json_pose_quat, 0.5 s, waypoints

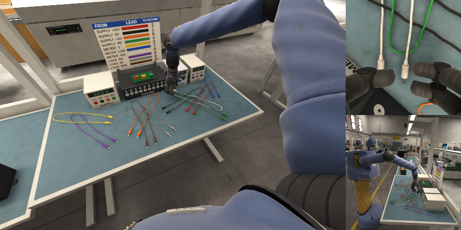R 878 -223 47, 15 -5 -99, -76 63 -14, 21, tips 0 -23 159, 15 21 160, -15 21 160. Base. Head -15 48. Camera 134 -26 645, 64 -17 -75, -26 -97 0
{"arm": {"position": [0.878, -0.223, 0.047], "rotation": [0.056, -0.426, 0.902, -0.052], "gripper": 0.021, "thumb": [0.000, -0.023, 0.159], "index": [0.015, 0.021, 0.160], "middle": [-0.015, 0.021, 0.160]}, "base": [0.000, 0.000, 0.000], "head": [-0.260, 0.837]}

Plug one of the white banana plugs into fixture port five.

{"arm": {"position": [0.878, -0.223, 0.000], "rotation": [0.055, -0.413, 0.908, -0.050], "gripper": 0.022}}
